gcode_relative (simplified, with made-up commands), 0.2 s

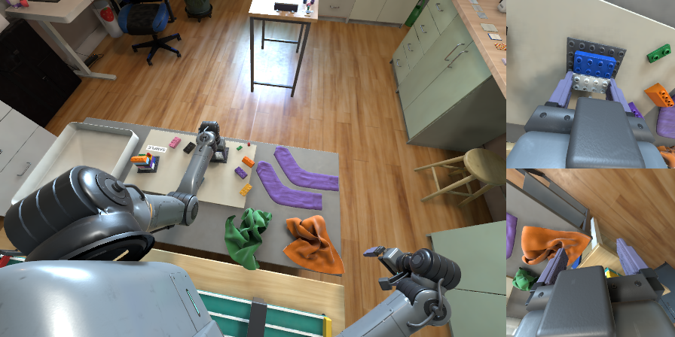R 530 -210 194, 0 0 -100, 0 -100 0, 94. L 351 567 42, -1 0 -100, 75 -67 -1, 62. Base. Head 53 64. Camera 197 50 910, 26 35 -90, 80 -60 0

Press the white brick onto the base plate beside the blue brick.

T2 G91 G1 X-1.6 Y-2.2 Z-8.3 A0.0 B0.0 C0.0 S52.3
